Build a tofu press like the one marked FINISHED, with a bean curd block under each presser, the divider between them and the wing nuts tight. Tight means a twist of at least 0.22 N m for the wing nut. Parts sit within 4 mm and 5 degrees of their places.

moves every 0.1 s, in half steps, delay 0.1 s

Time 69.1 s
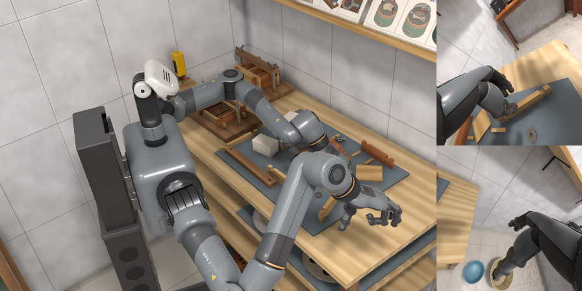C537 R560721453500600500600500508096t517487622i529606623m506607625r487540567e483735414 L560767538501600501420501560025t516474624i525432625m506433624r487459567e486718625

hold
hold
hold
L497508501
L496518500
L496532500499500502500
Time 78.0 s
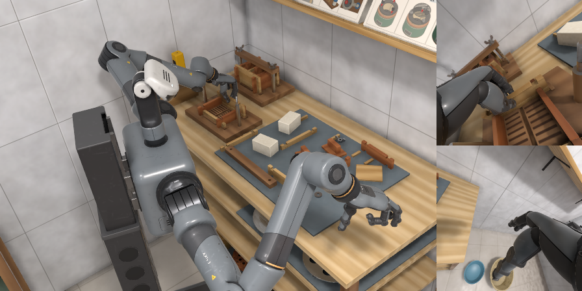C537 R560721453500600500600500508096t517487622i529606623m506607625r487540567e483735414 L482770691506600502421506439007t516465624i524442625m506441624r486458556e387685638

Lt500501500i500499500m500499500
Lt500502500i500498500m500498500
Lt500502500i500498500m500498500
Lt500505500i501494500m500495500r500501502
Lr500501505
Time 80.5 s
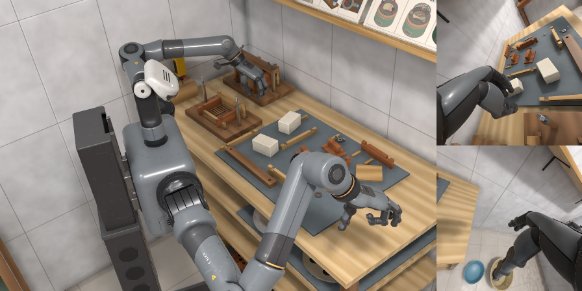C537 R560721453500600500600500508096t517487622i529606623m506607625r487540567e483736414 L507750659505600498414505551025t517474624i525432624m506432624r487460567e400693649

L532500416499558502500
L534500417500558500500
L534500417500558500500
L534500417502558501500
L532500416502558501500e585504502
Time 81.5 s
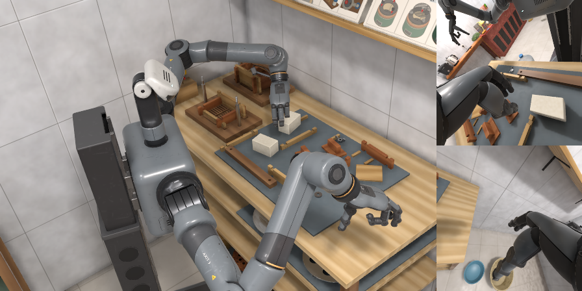C537 R560721453500600500600500508096t517487622i529606623m506607625r487540567e483736414 L524752612501600497509502600025t517474624i525432624m506432624r487460567e442697653

L499522400500558500500e579508470
L498524398500558500500e582514464
L498526398502558501500e583516456
L498528400502556501500e582514447
L497528406500554500500e575518444
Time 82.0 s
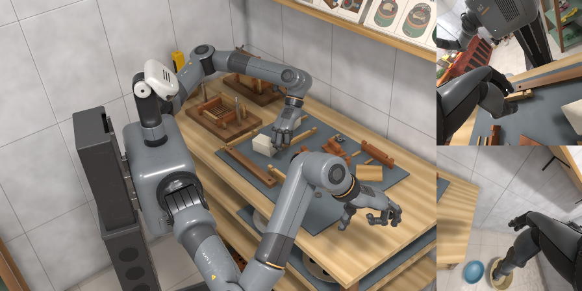C537 R560721453500600500600500508096t517487622i529606623m506607625r487540567e483735414 L525759584499600499560501580025t517474624i525432624m506432624r487460567e464701644

L497530423500544500500e560516449
L497532443500532500500
L498526469500518500500
L498520488
L499512497
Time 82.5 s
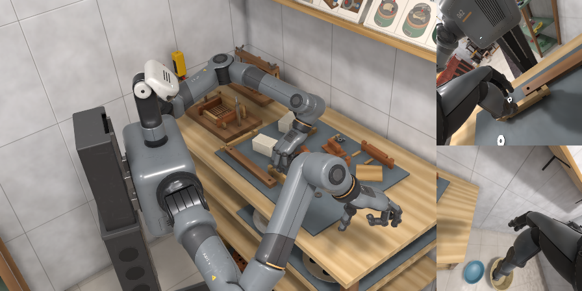C537 R560721453500600500600500508096t517487622i529606623m506607625r487540567e483736414 L525766568499600500582501558025t517474624i525432624m506432624r487460567e479705632

L498504499500500500500
hold
hold
L500508500
L500518500499500497500
L498532499
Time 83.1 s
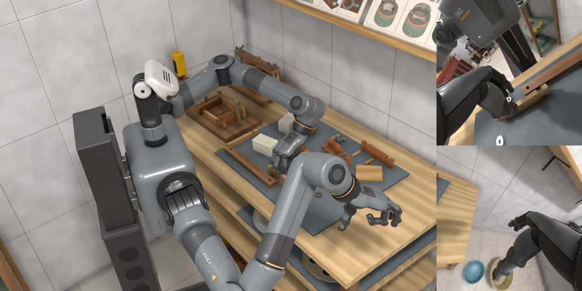C537 R560721453500600500600500508096t517487622i529606623m506607625r487540567e483736414 L524768568499600500582501558025t517474624i525432624m506432624r487460567e480706632

L498540499499502497500
L499542497
L498538499e503514499
L500526500e503506497
L500514500
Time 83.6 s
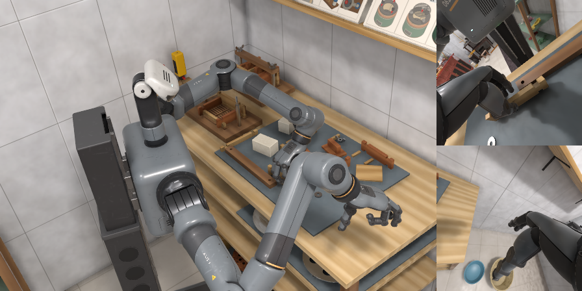C537 R560721453500600500600500508096t517487622i529606623m506607625r487540567e483735414 L524778568500600499582500557025t517474624i525432624m506432624r487460567e480711632

L500506500
hold
hold
Lt500494500i500504500m500504500
hold
Li500504500m500505500
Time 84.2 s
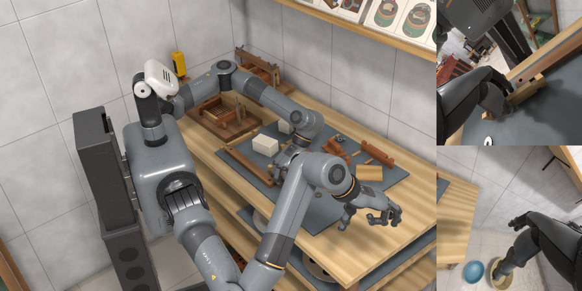C537 R560721453500600500600500508096t517487622i529606623m506607625r487540567e483735414 L524780568500600499582500557023t517473624i525433624m506433624r487460567e481712632

Lt500495500i500504500m500505500
Lt500496500i500504500m500505500
Lt500496500i500504500m500505500
Lt500500499i500504500m500501500
Li500504500m500499500
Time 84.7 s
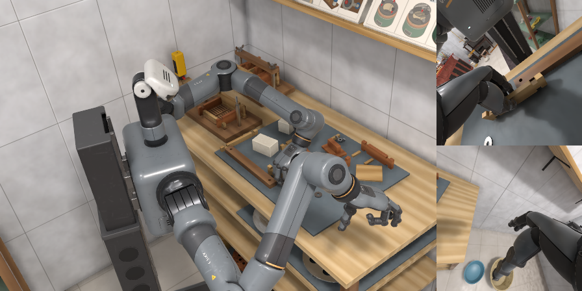C537 R560721453500600500600500508096t517487622i529606623m506607625r487540567e483735414 L524780568500600499582500557010t517466624i525439624m506440625r487460567e481712632

Lt500497499i500500499m500501499
Lt501489498i500502499m500505498r500500499
Lt502482495i500506498m500508497r500500497
Lt502479493i499509497m500510496
L498498499t502481493i499510497r500500497
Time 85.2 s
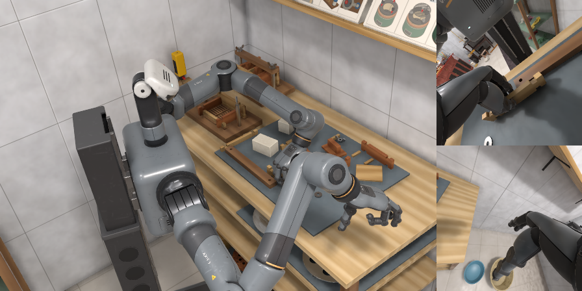C537 R560721453500600500600500508096t517487622i529606623m506607625r487540567e483735414 L524780568500600499582500557007t517464623i525440625m506441624r487460566e481712632

L500492500i499510496r500500497
L500482500r500500497
L500472500r500500497
L500470500
L500474500r500499497
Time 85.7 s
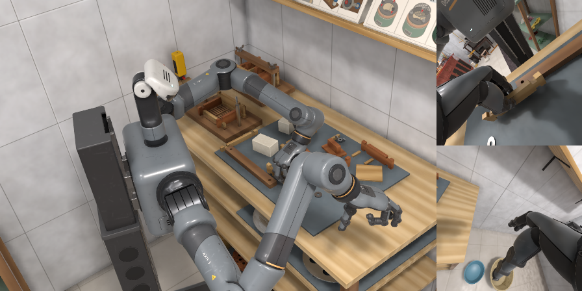C537 R560721453500600500600500508096t517487622i529606623m506607625r487540567e483735414 L524776567500600499582500557006t517464623i525440624m506441624r487460561e480710632

L499482502
hold
L500498500r500499498
hold
hold
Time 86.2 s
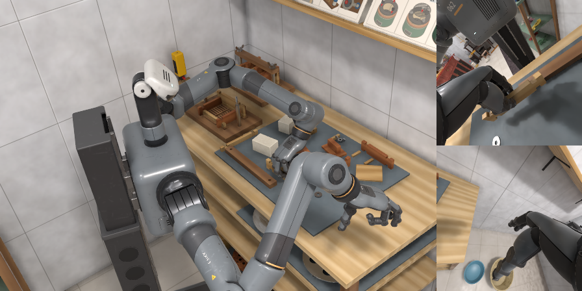C537 R560721453500600500600500508096t517487622i529606623m506607625r487540567e483735414 L524772568500600499582500557006t517464623i525440624m506441624r487458557e480709633

hold
L490498509
L477494519
L458490535500498500500e461484538
L438486552e440474551
L421480567499498502500e419474562
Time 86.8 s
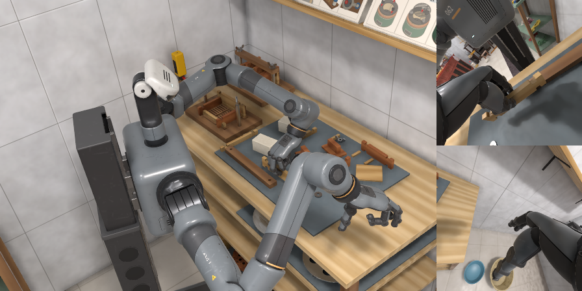C537 R561721453500600500600500508096t517487622i529606623m506607625r487540567e483735414 L519771572501600499582500557006t517464623i525440624m506441624r487458556e475707637

L411478576e403476562
L409480580499498502500e393476556
L412482583499496502500e386478547
L417486587e382480536
L423490594499498502500e385482522
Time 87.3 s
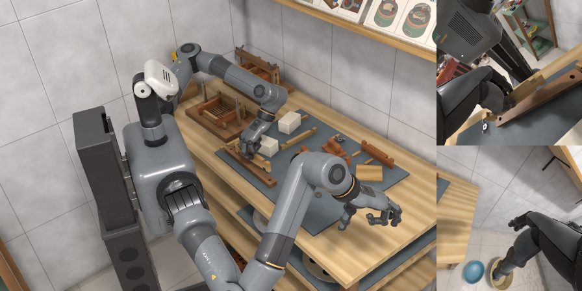C537 R560721453500600500600500509096t517487622i529606623m506607625r487540567e483735414 L496766592501600498580500560006t517464623i525440624m506441624r487458556e448700652

L433494602
L437496606498498504500
L440492610
L444488611501498503500
L447484610501496503500
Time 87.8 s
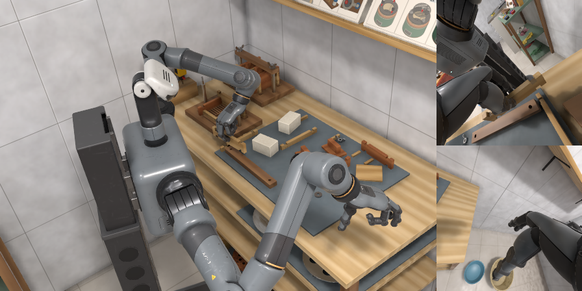C537 R560721453500600500600500509096t517487622i529606623m506607625r487540567e483735414 L477765619500600497579502561006t517464623i525440624m506441624r487458556e418696654

L448480611
L448478613
L448478611501498503500
L455480600
L462482584e480502492
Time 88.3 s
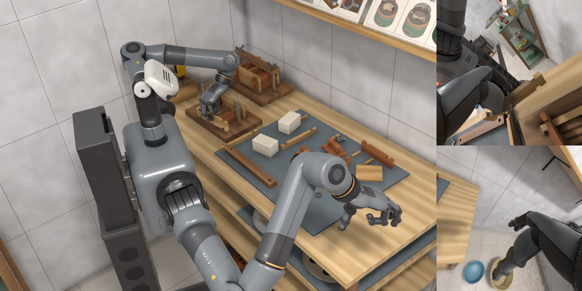C537 R560721453500600500600500508096t517487622i529606623m506607625r487540567e483735414 L462759648500600496578503563006t517464623i525440624m506441624r487458556e401693649

L473488560502500501500
L484492539
L492496519
Lt502482493m500510495r500499500
hold
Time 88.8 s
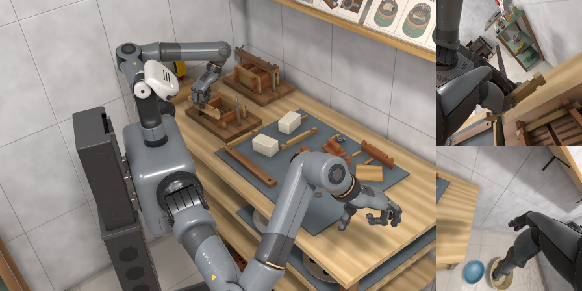C537 R560721453500600500600500508096t517487622i529606623m506607625r487540567e483736414 L455756663500600496577503563006t517464623i525440624m506441624r487458556e397693648

hold
B500500495
B500500482
R499500497 B500500465
B500500456
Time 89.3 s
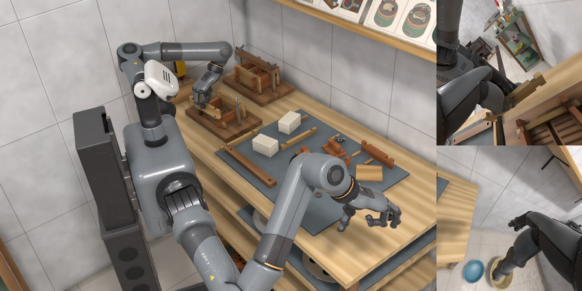C537 R559721451500600500600500507096t517487622i529606623m506607625r487540567e481736413 L457757662499600497578503562006t517464623i525441624m506441624r486457556e400693648

L502498496 B500500463
B500500481
R500498504 L497500503
hold
hold
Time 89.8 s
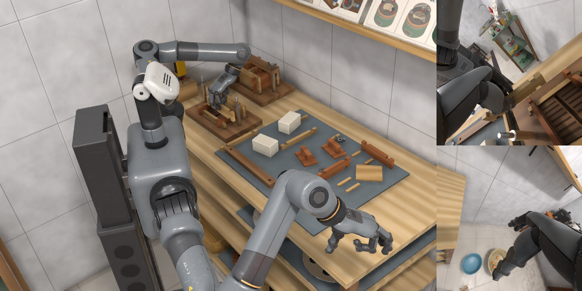C537 R550721436500600500600500496096t517487622i529606623m506607625r487540567e469736407 L472756657499600497585503553006t517464623i525441624m506441624r486457556e413693649

hold
hold
hold
hold
L490506509
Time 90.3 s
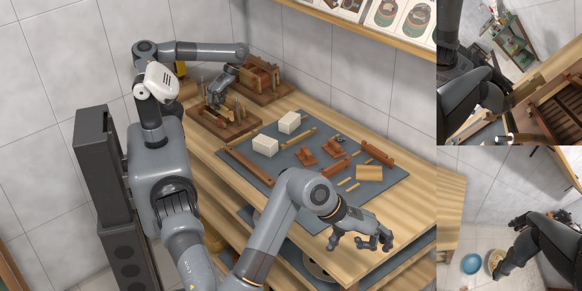C537 R551721437500600500600500497096t517487622i529606623m506607625r487540567e469736407 L471756657499600497584503554006t517464623i525441624m506441624r486457556e412693649

L480512518
L466514530500498500500
L457514543
L461508553500498500500
L474502559
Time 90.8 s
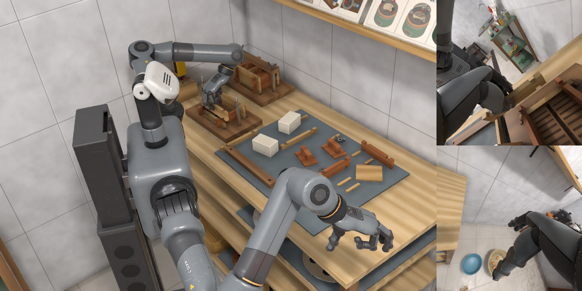C537 R551721437500600500600500497096t517487622i529606623m506607625r487540567e469736407 L464759664499600497584503555006t517464623i525441624m506441624r486457556e408692648

L490506552
L501512539502500501500
L504516521
L502516505
L500510500
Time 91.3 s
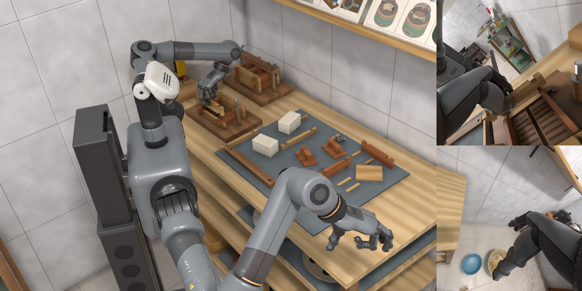C537 R551721437500600500600500497096t517487622i529606623m506607625r487540567e469736407 L461762676499600497583503555006t517464623i525441624m506441624r486457556e410692649

L500504500
hold
hold
hold
L498500499
L498504499
